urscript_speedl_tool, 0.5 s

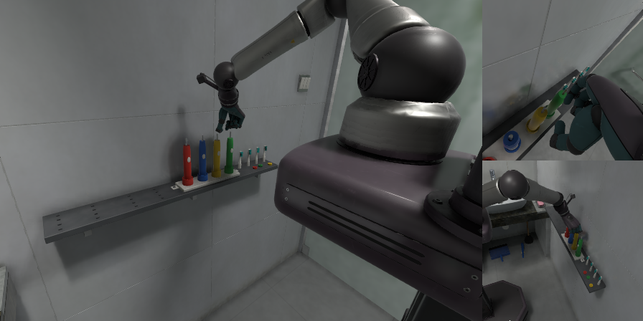R -53 217 830, -23 97 8, 43 3 90, 17, tips 17 24 106, 17 70 108, 6 43 74, -10 40 66, -22 40 59. Base. Camera 415, 2 37 93, 100 -6 0

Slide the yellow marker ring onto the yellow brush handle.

speedl(in_tool([-0.101, 0.189, 0.077, -0.08, 0.01, 0.19]), a=5)
rq_move(209)
set_thumb([0.000, 0.000, 0.000])
set_index([0.000, 0.000, 0.000])
set_middle([0.000, 0.000, 0.000])
set_ring([0.000, 0.000, 0.000])
set_little([0.000, -0.002, 0.001])
set_base([0.000, 0.000, 0.000])
